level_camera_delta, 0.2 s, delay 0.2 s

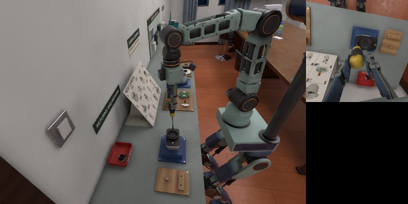R 53 436 555, 1 100 0, 27 -1 -96, 31. Base. Camera 731, -4 61 79, 100 7 0

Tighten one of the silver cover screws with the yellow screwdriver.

R501502504502607500469 B500500500
